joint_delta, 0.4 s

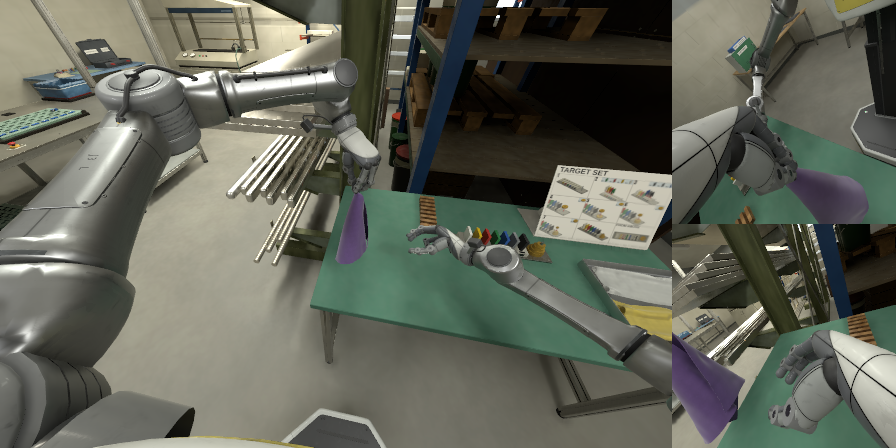R joints 31 56 -51 90 -66 15 -166, 636 -143 191, 1 87 -50, 100 -2 0, 38, tips 14 24 134, 26 77 135, 7 78 135, -11 43 72. L joints 94 43 -77 81 135 -75 -69, 641 43 376, 1 -1 -100, 51 86 0, 0, tips 17 -41 134, 24 -49 134, 8 -51 135, -11 -47 60. Torso joints 826. Base. Head 10 44. Camera 138 13 728, 70 13 -70, 18 -98 0

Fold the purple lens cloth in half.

R422421611466481560445501t500499500i500500501m500499500r500500499 L496469515460502434434500t502480492i498508497m498509495r500501500 E500501
